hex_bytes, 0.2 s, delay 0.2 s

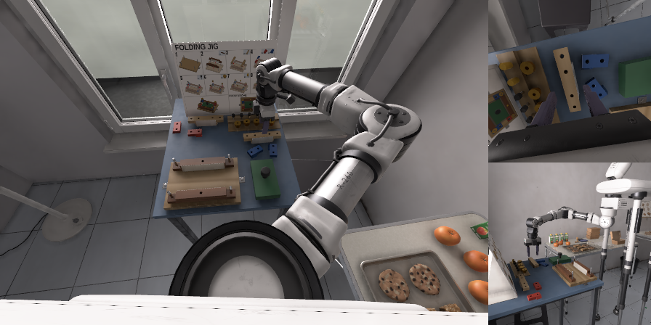R 77 534 556, 0 100 1, 12 0 -99, 51. Base. Head 1 55. Camera 619, 0 82 58, 100 0 0

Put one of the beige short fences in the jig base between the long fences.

7FF80490A800800800895800800800800800
